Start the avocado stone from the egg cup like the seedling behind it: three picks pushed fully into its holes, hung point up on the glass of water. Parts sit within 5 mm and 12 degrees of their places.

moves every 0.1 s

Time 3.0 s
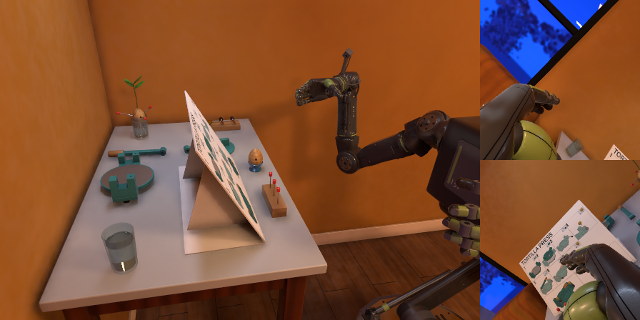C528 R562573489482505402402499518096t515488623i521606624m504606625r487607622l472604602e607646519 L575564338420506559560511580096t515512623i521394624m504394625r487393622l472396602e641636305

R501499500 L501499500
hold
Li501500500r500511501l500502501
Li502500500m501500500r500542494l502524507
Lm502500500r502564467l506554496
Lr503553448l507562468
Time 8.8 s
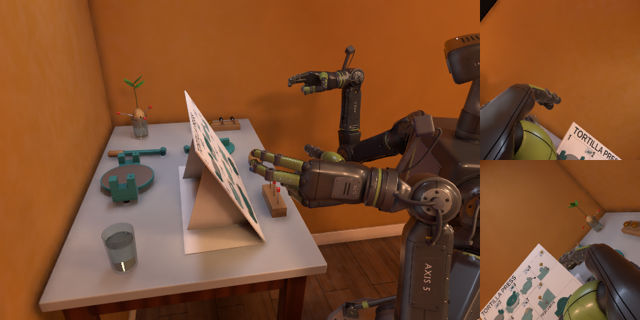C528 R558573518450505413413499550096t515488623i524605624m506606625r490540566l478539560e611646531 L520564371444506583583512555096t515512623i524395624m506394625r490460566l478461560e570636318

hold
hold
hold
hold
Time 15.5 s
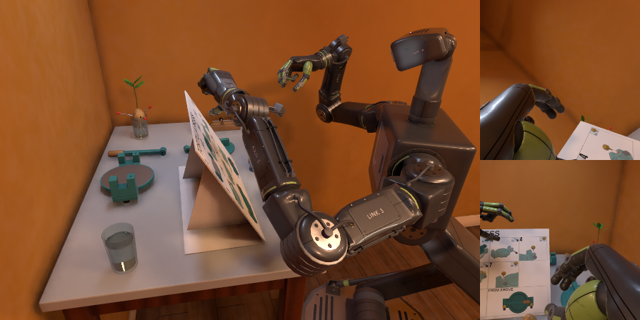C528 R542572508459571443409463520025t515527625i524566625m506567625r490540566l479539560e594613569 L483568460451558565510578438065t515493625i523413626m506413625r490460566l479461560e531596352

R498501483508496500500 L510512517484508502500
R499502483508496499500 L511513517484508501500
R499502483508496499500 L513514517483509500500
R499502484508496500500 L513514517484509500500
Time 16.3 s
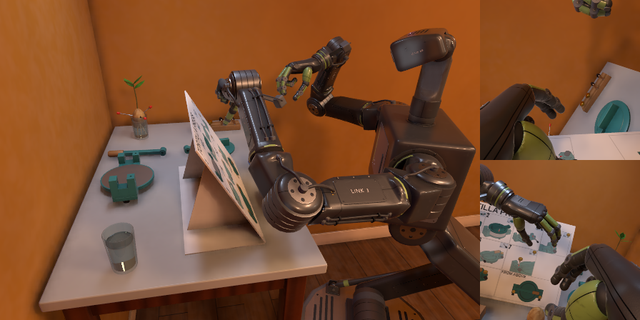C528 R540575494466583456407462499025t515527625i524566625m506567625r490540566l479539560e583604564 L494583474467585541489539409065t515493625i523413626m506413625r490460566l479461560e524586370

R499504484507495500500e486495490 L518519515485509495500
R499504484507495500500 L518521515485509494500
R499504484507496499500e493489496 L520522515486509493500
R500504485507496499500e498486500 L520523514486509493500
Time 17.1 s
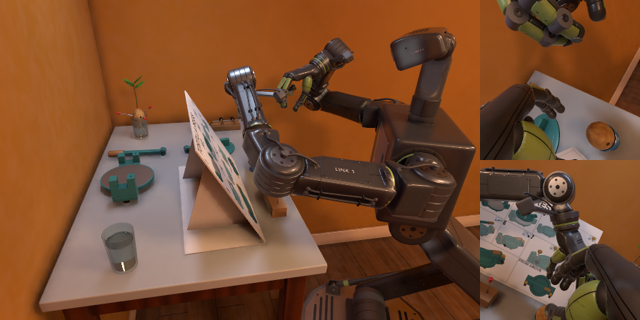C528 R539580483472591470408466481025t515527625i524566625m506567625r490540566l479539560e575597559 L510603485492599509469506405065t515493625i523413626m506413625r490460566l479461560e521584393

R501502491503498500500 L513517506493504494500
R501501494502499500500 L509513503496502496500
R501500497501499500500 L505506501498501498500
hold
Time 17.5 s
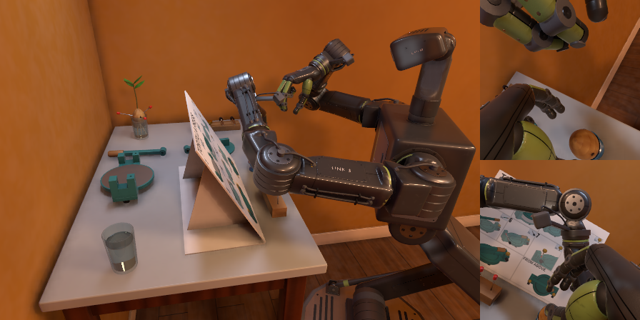C528 R539581480474593472408467477025t515527625i524566625m506567625r490540566l479539560e574596557 L515610487501600500464500407065t515493625i523413626m506413625r490460566l479461560e521586397

hold
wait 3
R502498498 L501498498
hold
hold
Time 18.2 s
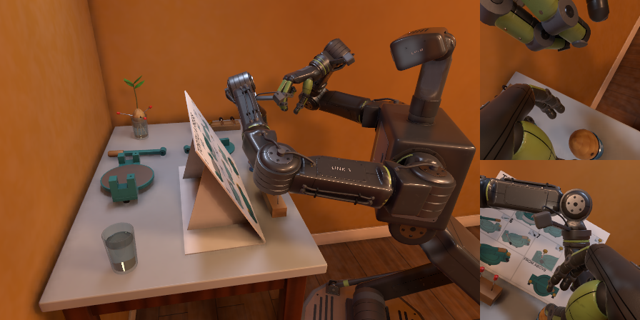C528 R539581480474592472408467477025t515527625i524566625m506567625r490540566l479539560e573596557 L515610487501600500464500407065t515493625i523413626m506413625r490460566l479461560e521586397

hold
L501504499
L501510499
L500519499500500501500e499508496
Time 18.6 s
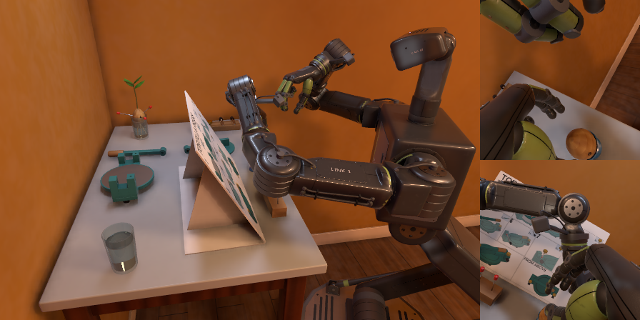C528 R539581480474592472408467477025t515527625i524566625m506567625r490540566l479539560e573596557 L515613487500600500464500407065t515493625i523413626m506413625r490460566l479461560e520587397

L500525500e499511495
L501525500e499513495
L501521499
L500515499
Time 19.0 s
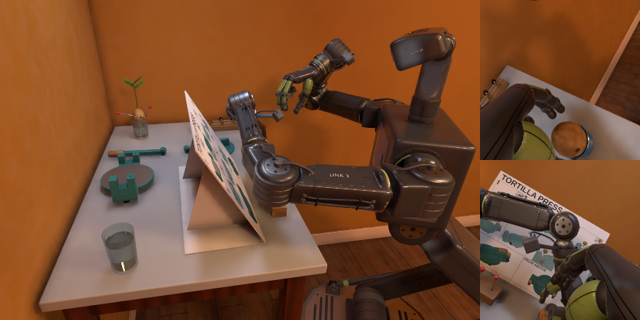C528 R539581480474593472408467477025t515527625i524566625m506567625r490540566l479539560e573596557 L515623487500600500464500407065t515493625i523413626m506413625r490460566l479461560e520592395

L501510499
L501505499
hold
hold
Lt500496500i500504500m500505500
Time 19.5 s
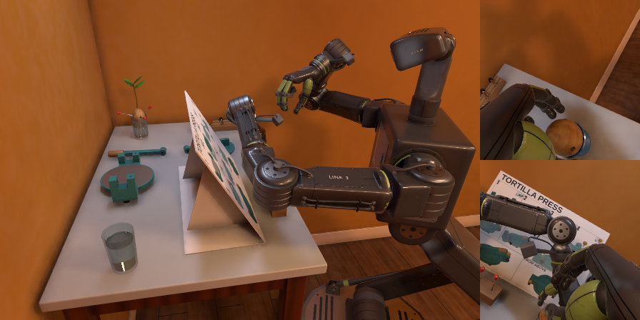C528 R539581480474593472408467477025t515527625i524566625m506567625r490540566l479539560e573596557 L515626487500600500464500407065t515493625i523413626m506413625r490460566l479461560e520594395

hold
Li500504500m500505500
Lt500496500i500504500m500505500
Li500505500m500505500
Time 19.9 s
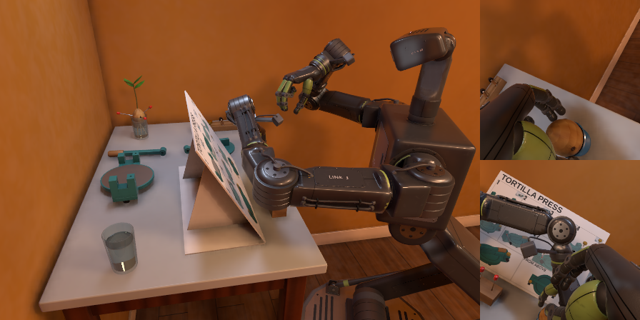C528 R539581480474593472408467477025t515527625i524566625m506567625r490540566l479539560e573596557 L515626487500600500464500407056t515489625i523417626m506419625r490460566l479461560e520594395

Lt500497500m500505500
Lt499496500i500505500m500505500
Lt499496500i500505500m501505500
Lt500496500i500506500m501505500
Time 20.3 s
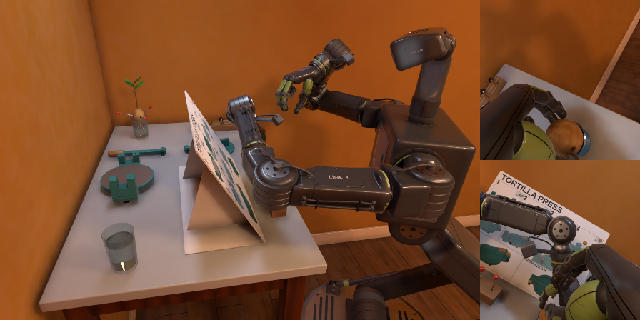C528 R539581480474593472408467477025t515527625i524566625m506567625r490540566l479539560e573596557 L515626487500600500464500407046t515485625i523423626m506425625r490460566l479461560e520594395

Lt500500499i500506500m500501500
Lt500501500i500506500
Lt500497499i500501499m500502499
Lt501490499i500502499m500504499r500500499l500500499
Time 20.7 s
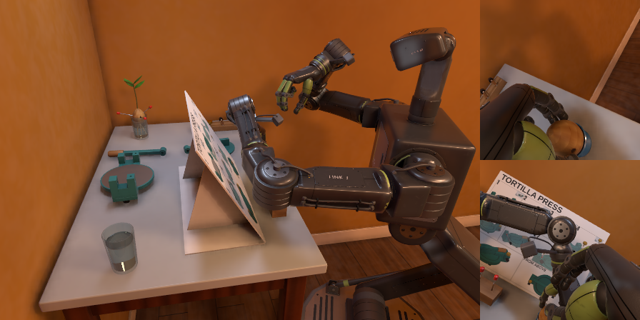C528 R539581480474592472408467477025t515527625i524566625m506567625r490540566l479539560e573596557 L515626487500600500464500407044t515486624i524428626m506426625r490460566l479461560e520594395

Lt501485498i500504499m500506498r500500497l501500497
Lt501485498i499506499m500507498
L501496499i499507499r500500497
L501492499r500500497l501500497
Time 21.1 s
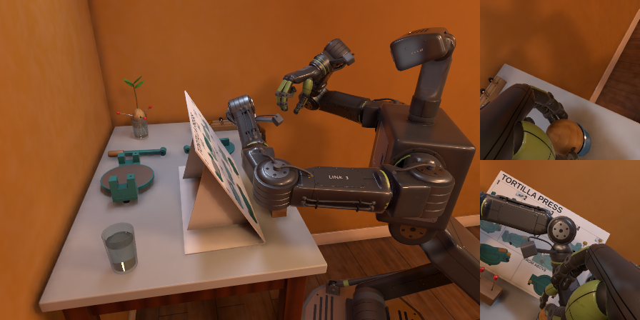C528 R539581480474593472408467477025t515527625i524566625m506567625r490540566l479539560e573596557 L515625487500600500464500407041t515483624i524427625m506427625r490460563l479461557e520594395

L501488500m500507498
L501486500r500500497
L501482499r500500497l500500498
L501479499
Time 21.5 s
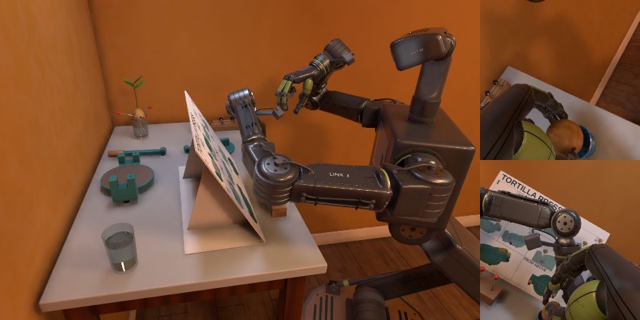C528 R539581480474593472408467477025t515527625i524566625m506567625r490540566l479539560e573596557 L515620487500600500464500407041t515484624i524428625m506427625r490460560l479461554e520591396

L501482499
L501488499r500499498l500499498
L501493499
hold
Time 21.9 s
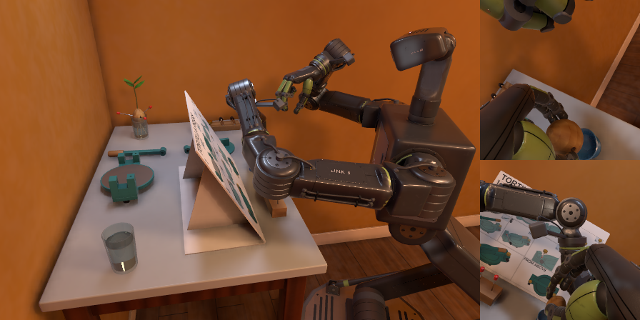C528 R539581480474592472408467477025t515527625i524566625m506567625r490540566l479539560e573596557 L515614487500600500464500407041t515484624i524428625m506427625r490459557l479460552e520589396

Lr499499499l500499499
hold
L501498499
L501495496r500498499l500499500
L502492491501501501500
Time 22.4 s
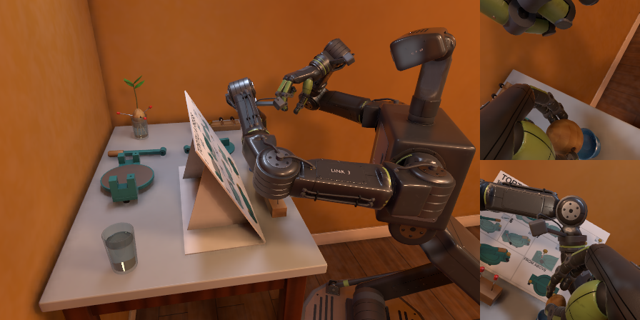C528 R539581480474592472408467477025t515527625i524566625m506567625r490540566l479539560e573596557 L515613486500600500464500407041t515484624i524428625m506427625r490458556l478459551e520588396

R501499498 L503489481502502502500
R500499497501500500500 L503487471502502502500e501497473
R499501495502499500500 L504486461503503502500e503496463
R498503493502499499500 L506486454503504503500
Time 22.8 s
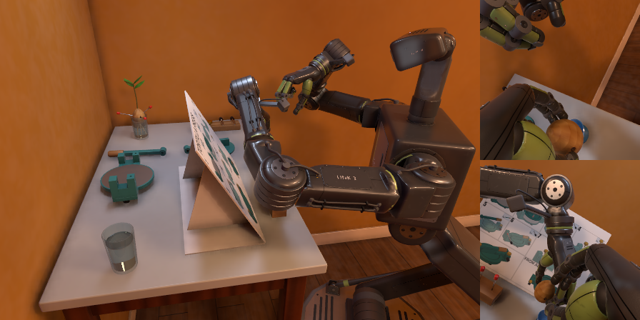C528 R539581480474593473408468476025t515527625i524566625m506567625r490540566l479539560e573595556 L516609476497600503461502408041t515484624i524428625m506427625r490457556l478458551e521587385

R497505490503499499500 L508486450503504504500
R496506488505499499500 L508488450503504504500
R495508485506498498500e492491491 L509489450503505504500
R494509483506498498500e494485491 L510490451503505503500
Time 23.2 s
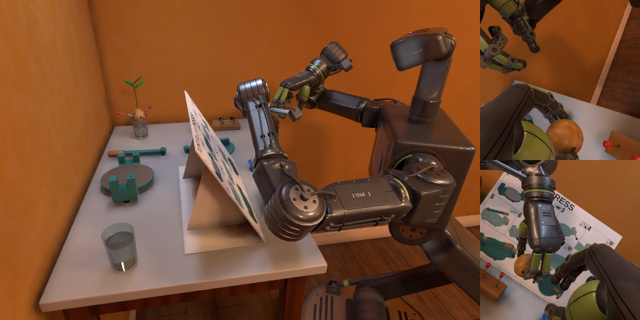C528 R537585474478595480408472472025t515527625i524566625m506567625r490540566l479539560e570593553 L520603452490599510454504411041t515484624i524428625m506427625r490457556l478458551e525589365

R493512479507497498500e490488487 L511491451503504503500
R491516476509497497500 L512492451502504504500
R488520470511496496500 L513493451502504504500
R486523466512495496500 L514493453502504504500
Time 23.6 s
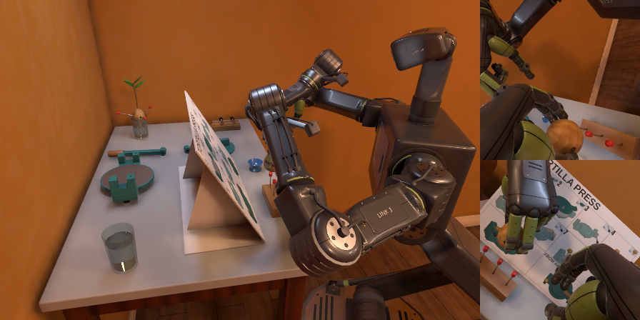C528 R532593463483598493409482464025t515527625i524566625m506567625r490540566l479539560e563589544 L524600431485598515449505414041t515484624i524428625m506427625r490457556l478458551e535592347

R485526463513495496500 L514494459502503504500
R486527463513495495500e482489462 L514496467502502503500
R489525468512495496500e489481469 L512498477501502502500e521500479
R491521474509496497500e494479476 L510498485
